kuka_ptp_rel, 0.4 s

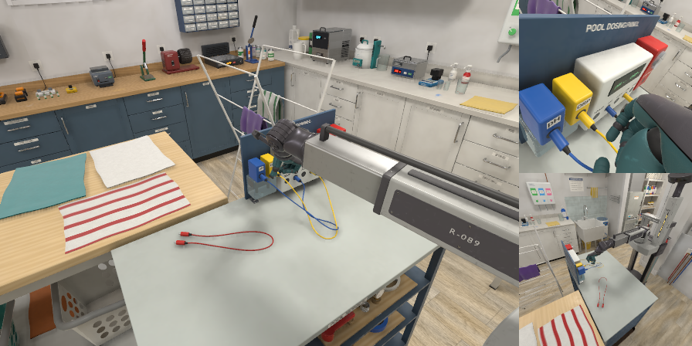R joints -12 94 180 -28 -73 89, 797 91 174, 24 22 -95, 39 -91 -11, 7, tips 17 29 104, 18 67 105, 6 36 87, -8 31 78, -18 32 70. Torso joints 710. Base. Camera 87 557 708, 74 -41 -53, -51 -86 -4

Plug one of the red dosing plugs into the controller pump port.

PTP_REL {A1 -6.82, A2 -0.45, A3 19.4, A4 -1.41, A5 2.06, A6 0.53}
GRIP(7.4)
